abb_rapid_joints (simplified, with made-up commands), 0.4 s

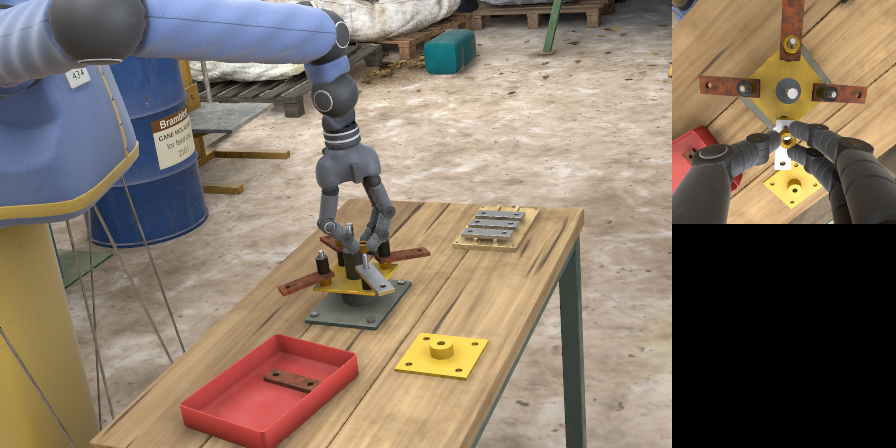R joints 109 47 -118 115 -71 5 126, 703 -273 151, 4 2 -100, 87 49 5, 7, tips 0 -15 175, 15 15 177, -15 15 177. Torso joints 730. Base. Camera 975 -1810 816, -18 91 -37, 98 15 -12
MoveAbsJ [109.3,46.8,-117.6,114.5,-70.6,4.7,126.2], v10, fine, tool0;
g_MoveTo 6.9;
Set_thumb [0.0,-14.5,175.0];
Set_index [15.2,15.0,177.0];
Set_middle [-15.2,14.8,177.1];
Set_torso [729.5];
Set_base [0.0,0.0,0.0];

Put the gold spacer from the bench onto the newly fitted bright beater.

MoveAbsJ [108.4,46.9,-117.7,114.4,-70.0,3.8,126.0], v30, fine, tool0;
g_MoveTo 0.0;
Set_thumb [0.0,1.3,167.4];
Set_index [15.2,2.0,172.0];
Set_middle [-15.2,0.3,171.2];
Set_base [0.1,0.1,0.0];
